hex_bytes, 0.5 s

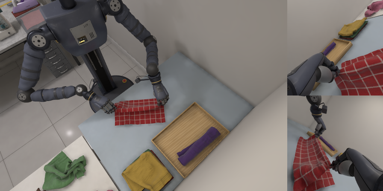R -263 946 430, 50 83 -27, 73 -56 -39, 0, tips 13 51 123, 23 53 126, 1 51 127, -13 47 122, -27 49 109. L 25 945 452, 7 98 -18, -34 20 92, 0, tips 15 -45 124, 22 -49 125, 2 -48 126, -12 -47 122, -28 -49 109. Base. Camera 1835, -7 88 48, 100 8 0

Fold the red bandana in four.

64082E98F78F796893FFF8008008008008008008008008008008008008008008008A067C99979980882FFF0800800800800800800800800800800800800800800800800800800
